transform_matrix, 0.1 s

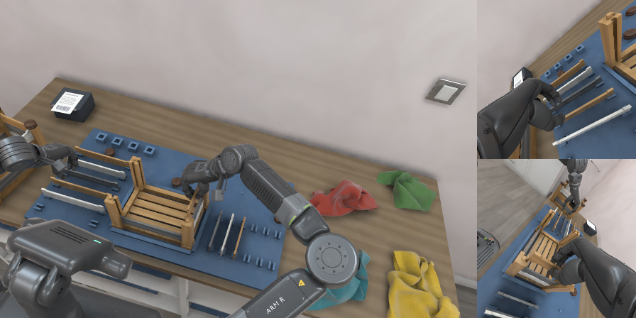R 455 -85 213, 0 1 -100, 5 100 1, 1, tips 15 38 124, 24 54 126, 6 55 125, -10 43 56, -22 42 51. L 462 334 131, -1 0 -100, -100 1 1, 22, tips 15 -28 124, 24 -65 125, 6 -65 125, -10 -40 66, -21 -39 59. Base. Camera -29 -242 1003, 64 7 -77, 24 -96 11
right matrix: -0.999 0.049 -0.001 0.455 0.049 0.999 0.007 -0.085 0.002 0.007 -1.000 0.213; gripper: 0.001; thumb: 0.015 0.038 0.124; index: 0.024 0.054 0.126; middle: 0.006 0.055 0.125; ring: -0.010 0.043 0.056; little: -0.022 0.042 0.051
left matrix: -0.007 -1.000 -0.008 0.462 -1.000 0.007 -0.003 0.334 0.003 0.008 -1.000 0.131; gripper: 0.022; thumb: 0.015 -0.028 0.124; index: 0.024 -0.065 0.125; middle: 0.006 -0.065 0.125; ring: -0.010 -0.040 0.066; little: -0.021 -0.039 0.059
base: 0.000 0.000 0.000

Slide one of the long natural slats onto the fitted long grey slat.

right matrix: -0.999 0.049 -0.001 0.455 0.049 0.999 0.007 -0.085 0.002 0.006 -1.000 0.213; gripper: 0.000; thumb: 0.017 0.050 0.120; index: 0.022 0.046 0.123; middle: 0.006 0.050 0.123; ring: -0.011 0.043 0.055; little: -0.021 0.041 0.051
left matrix: -0.008 -1.000 0.001 0.461 -1.000 0.008 0.003 0.334 -0.003 -0.001 -1.000 0.093; gripper: 0.023; middle: 0.007 -0.065 0.125
